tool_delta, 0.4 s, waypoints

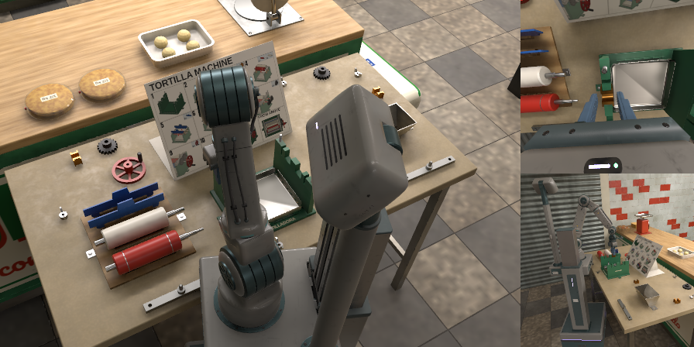R -46 1138 950, 0 100 -1, 87 0 49, 35. Base. Camera 2103, 3 76 65, 100 -4 0

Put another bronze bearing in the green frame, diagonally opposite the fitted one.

R537466454500504500505 B500500500
